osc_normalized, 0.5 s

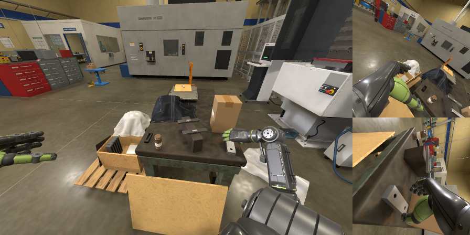R 304 -635 66, 38 -49 -78, 82 57 4, 67, tips 15 6 124, 21 87 125, 4 88 125, -12 88 122, -28 91 109. L 458 74 334, 27 -88 -40, -96 -29 -2, 96, tips 15 12 123, 21 -106 124, 4 -106 125, -13 -107 122, -28 -104 102. Camera 92 -56 540, 68 -52 -51, -61 -79 0

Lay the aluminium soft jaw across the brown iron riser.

[0.068, -0.079, -0.227, 0.001, 0.001, 0.056, -0.29, -0.001, 0.031, 0.000, 0.000, -0.025, 0.000, 0.000, -0.030, 0.000, 0.000, -0.024, 0.000, 0.000, -0.031, -0.002, 0.000, -0.002, 0.000, 0.000, 0.000, 0.000, -1.00, 0.000, 0.000, 0.000, 0.000, 0.000, 0.000, 0.000, 0.000, 0.000, 0.000, 0.000, 0.000, 0.000, 0.000, 0.000]
